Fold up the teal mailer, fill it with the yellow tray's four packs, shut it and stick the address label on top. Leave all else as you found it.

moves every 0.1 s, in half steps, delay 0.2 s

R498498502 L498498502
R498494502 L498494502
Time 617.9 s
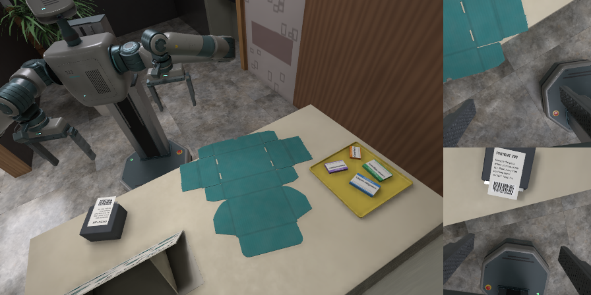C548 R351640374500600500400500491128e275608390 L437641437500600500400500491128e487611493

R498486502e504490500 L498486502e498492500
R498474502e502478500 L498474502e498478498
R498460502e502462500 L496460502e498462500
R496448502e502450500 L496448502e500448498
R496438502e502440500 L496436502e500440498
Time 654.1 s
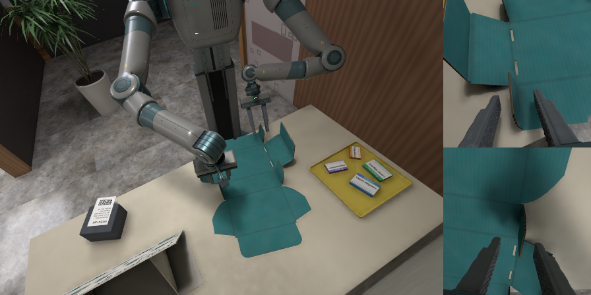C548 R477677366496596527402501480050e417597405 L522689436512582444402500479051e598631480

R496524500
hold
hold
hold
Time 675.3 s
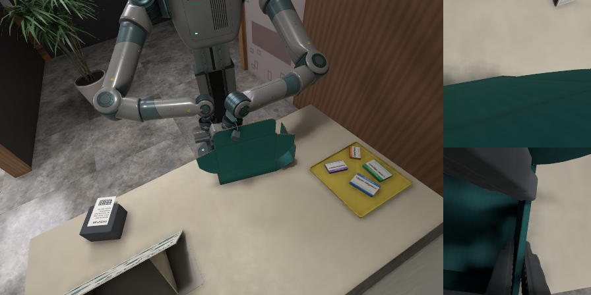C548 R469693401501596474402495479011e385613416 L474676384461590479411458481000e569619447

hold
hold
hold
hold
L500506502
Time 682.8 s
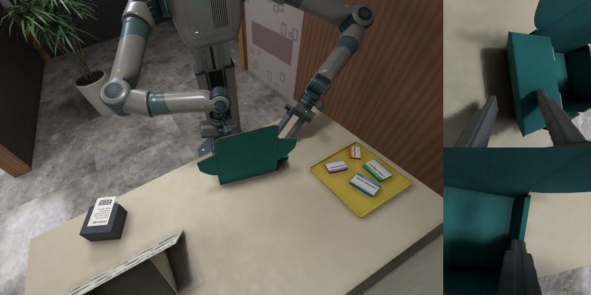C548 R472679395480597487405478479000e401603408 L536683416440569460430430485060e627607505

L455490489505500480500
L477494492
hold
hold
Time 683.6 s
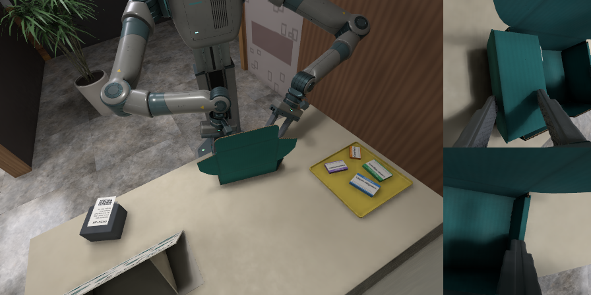C548 R472679395480597487405478479000e401603408 L526681414447576463423439483060e622612496

L490518497509500457500
L492526497509500455500
L492532499511500455500
L494538498511500453500e436516416
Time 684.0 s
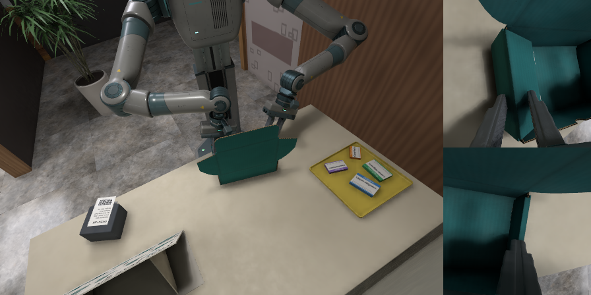C548 R472679395480597487405478479000e401603408 L525683413464587466412456481032e617614488

L496542498511500451500e430516415
L504544500511500451500e426516421
L510540501509500453500e431514431
L512526501508498467500
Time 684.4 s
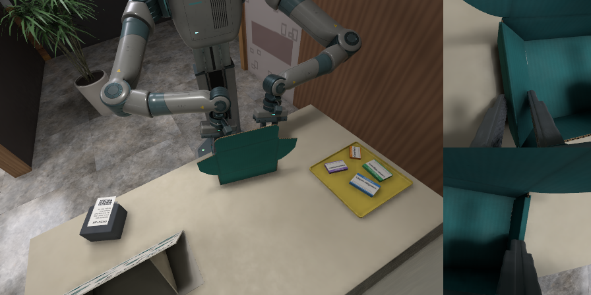C548 R472679395480597487405478479000e401603408 L524690413491596472403485480032e604618472

L510516503505498480500
L508508501
hold
hold
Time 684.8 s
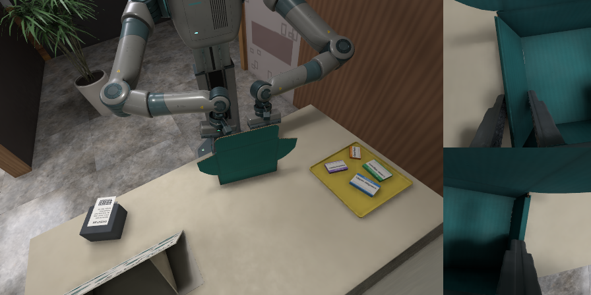C548 R472679395480597488405478479000e401603408 L525693413505597474402499479033e598619466

hold
hold
R496502502 L508504501501500492477
R500476502500500496500e492484495 L512502503503500486500
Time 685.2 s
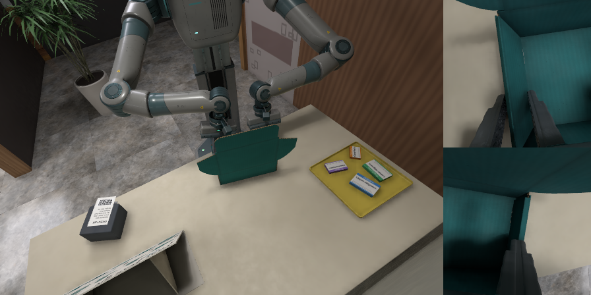C548 R472679395480597487405478479000e401603408 L525693413505597475402500479033e598619466

R518456501499500490500 L514502503503500486500
R546444503501500482500
R581456504504502472500
R609478504505502464500
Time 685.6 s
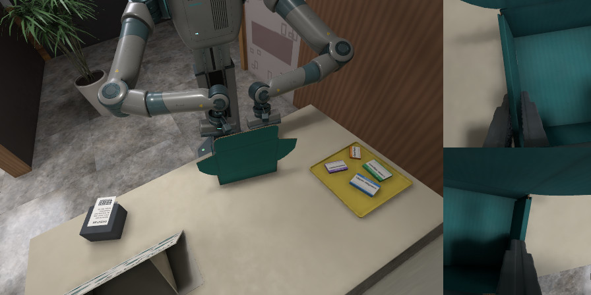C548 R474674395485598488404482479000e400601407 L526693413510596476402504479012e597619465

R627494503507500457500
R633500503507500455500e531530510
R633500503507500453500e529532512
R633498503507500453500
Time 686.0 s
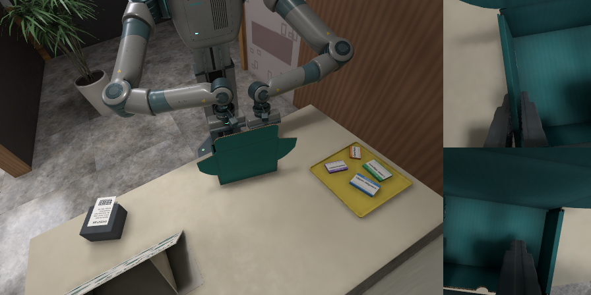C548 R493671396506599492402504479000e404604408 L527693413510596476402505479011e597619465

R633498503507500453500
R633500503505500454500
R619516506503500462500
R601532507502500470500
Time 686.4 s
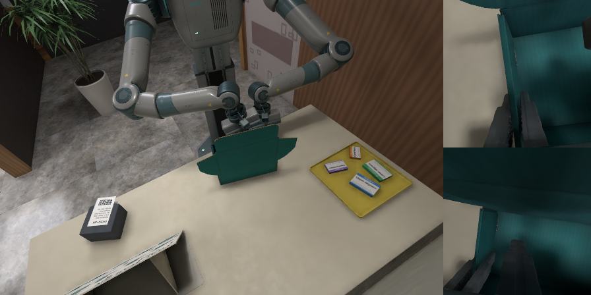C548 R516671396531595496407530480000e410610410 L527693413510596476402505479011e596618465

R565530505
R532518504
R508506501500500496500
hold
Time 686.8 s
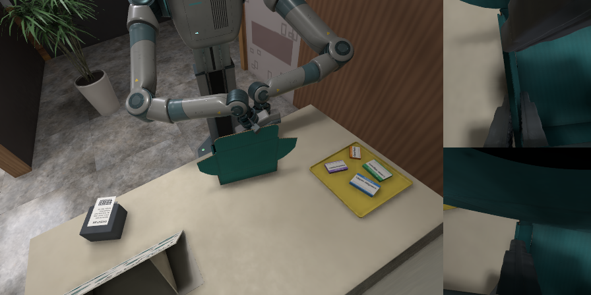C548 R528675396543590497411541481000e416616413 L527693413510596476402505479011e596618465

hold
hold
R498506502
R498512502
R496522502e502506502 L500504502
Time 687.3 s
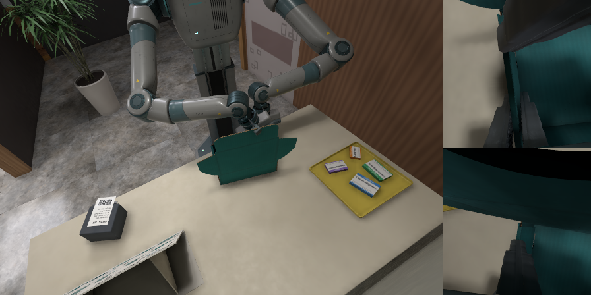C548 R529676396544590497412542481000e416617414 L527693413510596476402505479011e596618465

R494528500 L500508502
R492534501 L500514502
R490540499 L500518502
R490542499 L500518502502500496500
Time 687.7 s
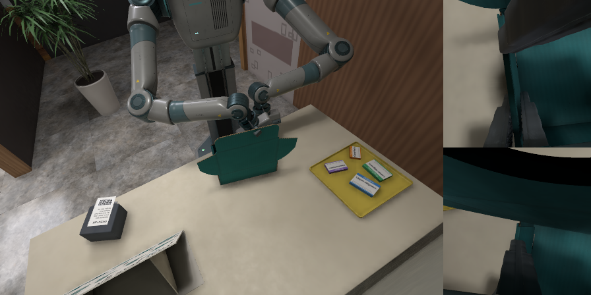C548 R529678396545589497412543480000e415618414 L527694413510596476402505479011e596619465

hold
R492536501
hold
hold
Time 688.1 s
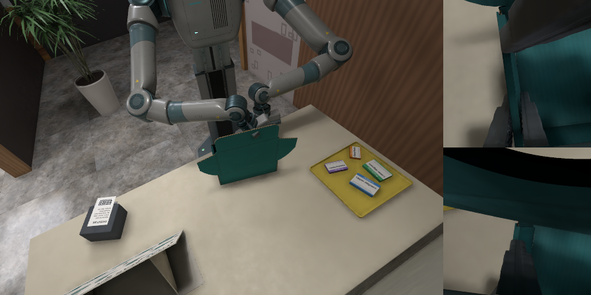C548 R529679396546589497413545480000e415619415 L527695413510596475402505479011e596619465

R494518500 L498506500502500496519
R498502502 L498502500
R498498502
L498490500
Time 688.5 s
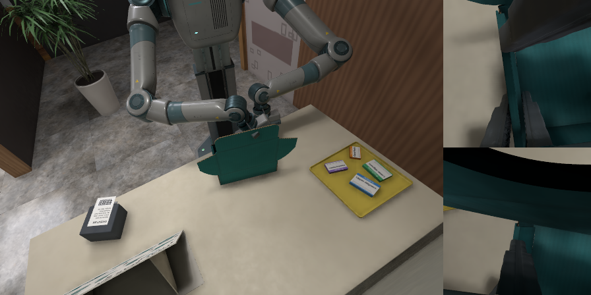C548 R529679396546589498413545481000e414619415 L527696414510596476402505479031e596620465

hold
hold
hold
hold
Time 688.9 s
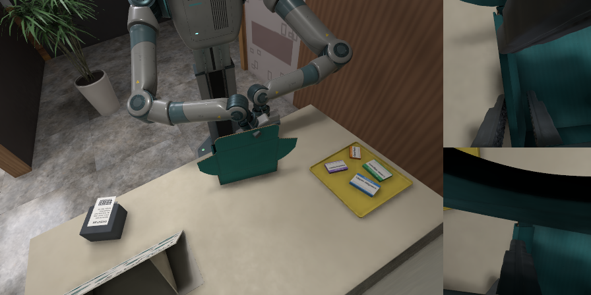C548 R529679396544590498412543481000e415618414 L527695413511596476402506479030e595620464

hold
hold
R480468497500500500540 L498500502500500500540
R455438493500500500540 L498500502500500500540
R421420488498500506540e434450477 L498500502500500500536
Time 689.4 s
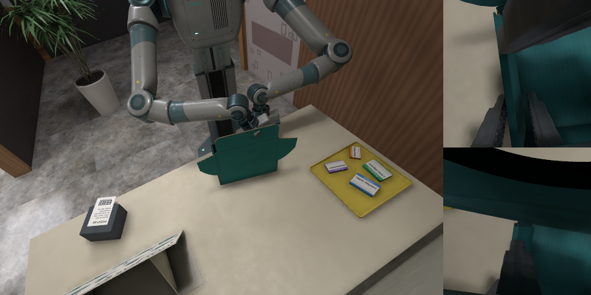C548 R529679396544590497411542481000e416618414 L527695413512596476402507479030e595619464

R393426488497500512516e424444477 L498490502
R377448495494500525500e434442479 L497454510
R372470503491500537500e451448481 L497410516
R371484513489500545500e469450482 L498378524
